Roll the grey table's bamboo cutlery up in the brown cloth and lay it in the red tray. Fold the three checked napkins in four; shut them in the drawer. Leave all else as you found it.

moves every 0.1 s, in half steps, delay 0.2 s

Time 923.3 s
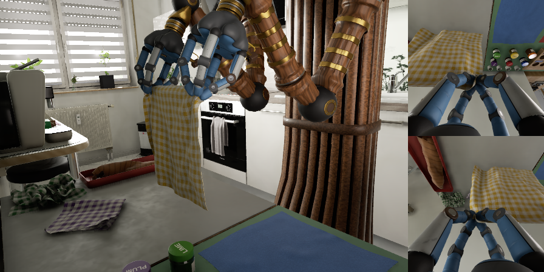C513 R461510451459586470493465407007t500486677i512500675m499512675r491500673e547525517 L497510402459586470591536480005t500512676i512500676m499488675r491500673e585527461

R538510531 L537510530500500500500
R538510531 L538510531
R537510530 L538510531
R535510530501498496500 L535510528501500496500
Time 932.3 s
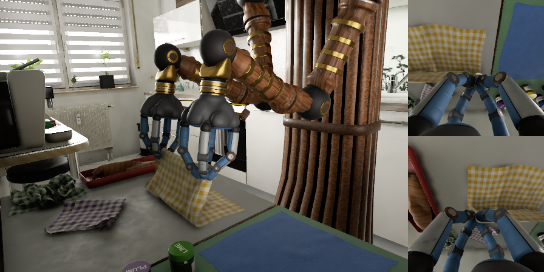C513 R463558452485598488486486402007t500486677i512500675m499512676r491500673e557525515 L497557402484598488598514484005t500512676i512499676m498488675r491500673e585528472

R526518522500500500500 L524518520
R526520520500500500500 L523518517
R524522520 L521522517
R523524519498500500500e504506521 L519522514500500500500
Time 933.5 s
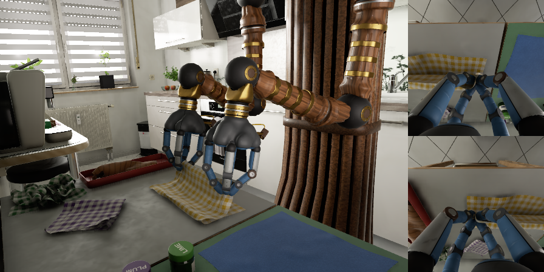C513 R477572461483598487487485402007t500486677i512500675m499512676r491499673e550535552 L509572411483598487598515484005t500512676i512499676m498488675r491500673e612535464

L503508505
R503504507
L502500502
hold
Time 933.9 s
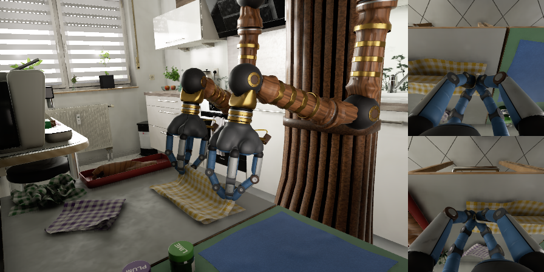C513 R478575462483598487487484402007t500486677i512500675m499512676r491499673e543535560 L511575412482597487597516484005t500512676i512499676m498488675r491500673e616535462

hold
hold
R504502509
R504504509 L500500502
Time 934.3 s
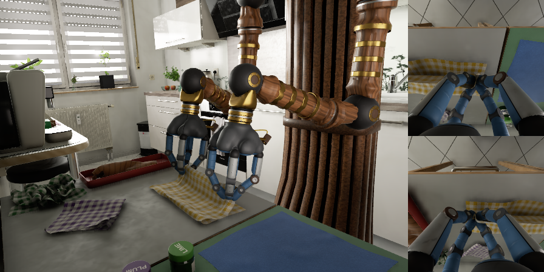C513 R478575462483598487487484402007t500486677i512500675m499512676r491499673e543535560 L511575411482597487597516484005t500512676i512499676m498488675r491500673e616535462

L500500502498500500500
L502500502
hold
hold
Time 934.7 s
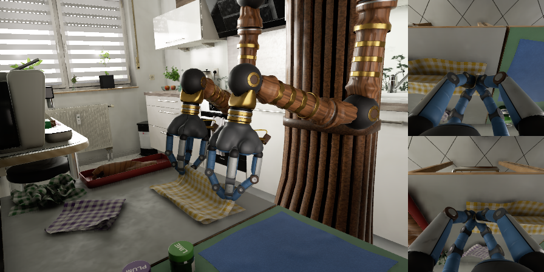C513 R478575463483598487487484402007t500486677i512500675m499512676r491499673e542535560 L510575411482597486597516484005t500512676i512499676m498488675r491500673e616535462

R505506507 L503506503
R506510509e528502473 L505510505500500498500
R508512510 L507512506
R504510509 L507510506502500498500
R507512508502500500500 L507510506
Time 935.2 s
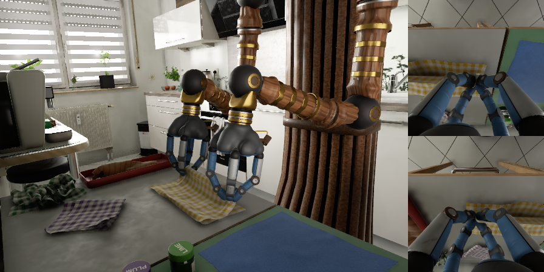C513 R479576463483598487487485402007t500486677i512500675m499512676r491499673e542535562 L511576412482598487598515484005t500512676i512499676m498488675r491500673e617535462

R506510509i489500494r506501496 L505510505i487501493
Rt500505497i494500497m501493496r502501499 L505506503t500496498i492501496m502506497r502500499
R503502507t500498500i502500501m501502500r494501503 L505500503t500503501i501501500m502498501r495499503
R503500507t500491502i511500503m501510503r486501505 Lt500510502i509501502m502491503r487499505
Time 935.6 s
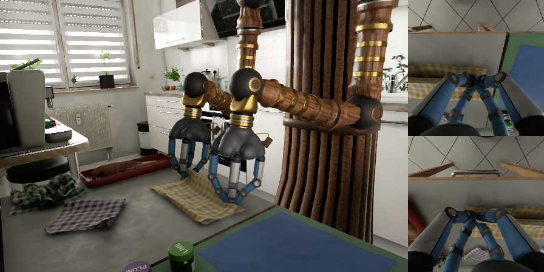C513 R480578464483598488486485402007t500486677i512500675m499512676r491499673e541535564 L512578412483598488598515484005t500512676i512499676m498488675r491501673e618535461

R505498507t500493502i509500504m502508503r488501505 L503498505t500507502i507501502m501493503r490499505
R505498505t500491502i512500503m501511502r488500503 L503496505t500510501i512500502m500489502r488500503
R503498505t500497501i505500501m500505501r495500501 Lt500503500i505500501m500496501r495500501
R503498505t500494500i506500500m500506500r494500500 L503498505t500506500i507500500m500493500r493500500
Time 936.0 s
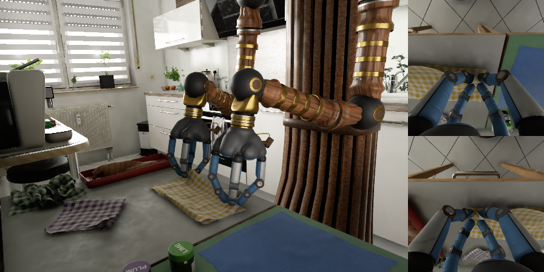C513 R481578464483598488486485402023t500478678i521500678m500521678r479500678e540535565 L513578413483598488598515484020t500521679i520500678m500480679r481500678e619535461

R503498507t500498500i502500500m500502500r497500500 L503498505t500502500i502500500m500497500r497500500
R503498507t500495500i505500500m500506500r494500500 L503498505t500506500i506500500m500494500r494500500
R503498507t500498500i503500500m500503500r497500500 L503498505t500503500i503500500m500497500r497500500
Rt500495500i506500500m500506500r495500500 L503498505t500506500i506500500m500494500r493500500
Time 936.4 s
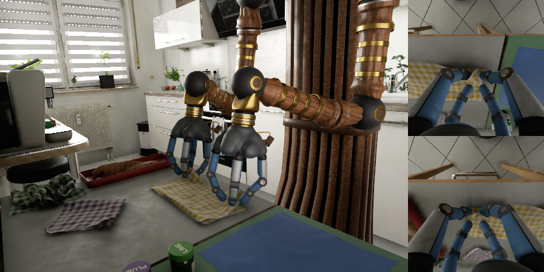C513 R481577464483598488486485402034t500473679i526500679m500526679r474500678e540535565 L513577413483598488598515484032t500526679i526500679m500474679r475500678e620535461

R503498505t500498500i503500500m500503500r498500500 L503498503t500503500i503500500m500497500r496500500
R503498505t500495500i505500500m500505500r495500500 L503498503t500505500i506500500m500494500r494500500
R503498507t500497500i503500500m500503500r497500500 L503498505t500503500i503500500m500497500r497500500
R503500507t500494500i505500500m500505500r494500500 L503498505t500505500i505500500m500494500r495500500
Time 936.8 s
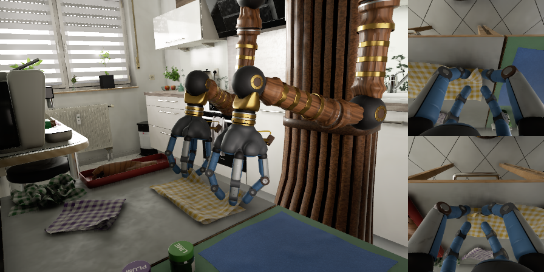C513 R481576465483598488486485402043t500469679i531500679m500531679r469500678e540535565 L514576413483598488598515484043t500532679i531500679m500469679r469500678e620535461

R503500507t500496500 L503498505m500496500
R503500505
hold
hold
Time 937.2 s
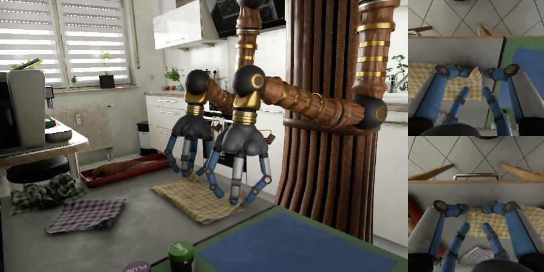C513 R482576465483598488486485402054t500463679i536500679m500536679r464500678e539534566 L514576413483598488598515484053t500537679i536500678m500464679r464500678e621535460

hold
R501500504
hold
R502500502
hold
R501500504
hold
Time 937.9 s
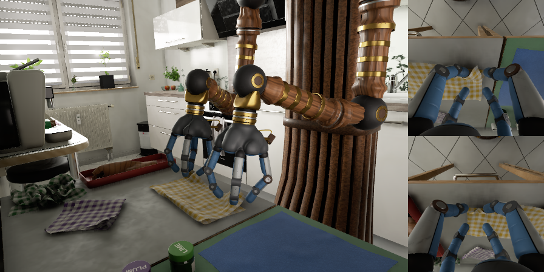C513 R482576465483598488486485402055t500462679i537500679m500537679r462500678e540535566 L514576414483598488598515484055t500538679i537500679m500463679r463500678e621535460

hold
R504500509 L505498505
R510500512 L512496509
R513496515498500500500 L518496512
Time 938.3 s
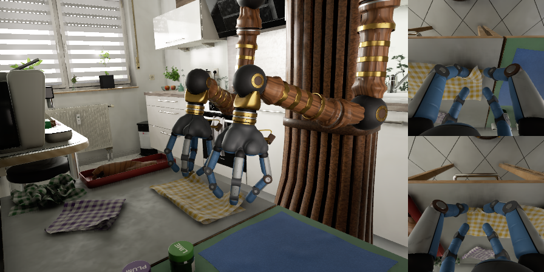C513 R482575465483598488486485402055t500462679i537500679m500537679r462500678e539534567 L515576414483598488598515484055t500538679i537500679m500463679r463500678e621535460

R515492517 L522494511
R516488514500500498500 L525488509498498500500
R513484507501500496500t500497500i503500500m500503500r497500500 L527484506498498502500t500503500i504500500m500497500r496500500e517498485
R514480501501500496500t500492500i509500500m500509500r492500500 L526478501t500507500i508500500m500493500r492500500e518498483
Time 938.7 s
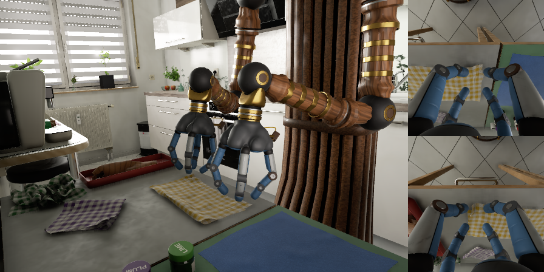C513 R485573468483598488486485402055t500462679i537500679m500537679r462500678e536534571 L519574416483598487598515485055t500538679i537500679m500463679r463500678e627535457

R513476499502500498500t500487500i514500500m500514500r486500500 L527474498498500502500e512498490
R511476496502500498500t500484500i517500500m500517500r483500500 L525474497497500503500
R513478495503500497500t500486500i515500500m500515500r485500500 L526476495
R512480490503500497500 L524478495498500502500
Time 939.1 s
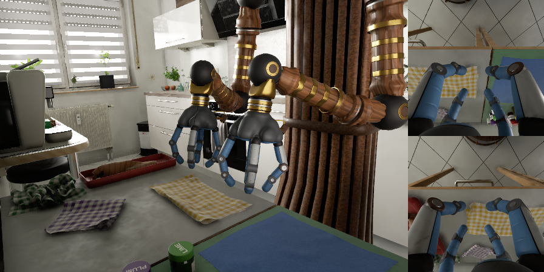C513 R488569467485598489486487402076t500452679i547500679m500547679r452500678e538534568 L524569415481597485597516485068t500544679i544500679m500457679r456500678e632534453

R509484488503500497500 L522478492497500503500
R507484485 L524478491
R506484481502500498500 L525478489497500503500
R505484478503500497500 L525478489
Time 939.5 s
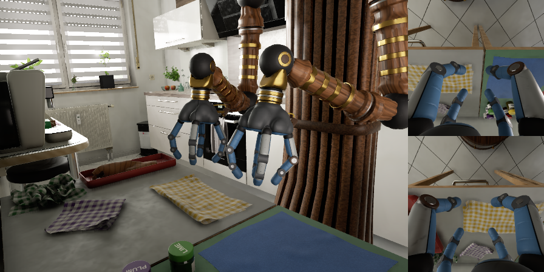C513 R490564464488599491486489402099t500441679i559500679m500559679r441500678e545535558 L529563413479596484597519484069t500544679i545500679m500456679r455500678e638533451

R503486474 L525480489498500502500
R501488474502500498500 L521482488497500503500
R501490478 L519486490
R499492484 L514488493498500502500
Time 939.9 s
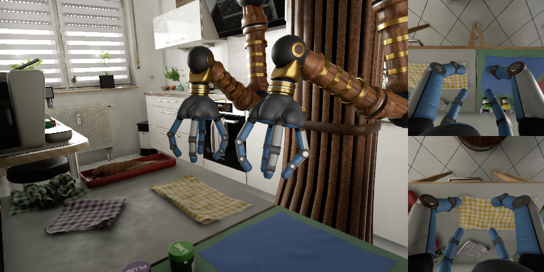C513 R490560458491599492486491401100t500440679i560500679m500560679r440500678e555533542 L535558410477596482597521484069t500544679i545500679m500456679r455500678e643532449

R500496490500502500500 L509492496
hold
R502502502500500500500 L502500502
hold
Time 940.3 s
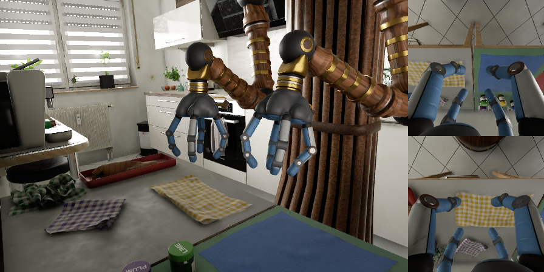C513 R490558454492599493485492401100t500440679i560500679m500560679r440500678e560531532 L537556408475595481596522484069t500544679i545500679m500456679r455500678e647532448

hold
hold
hold
R503504505
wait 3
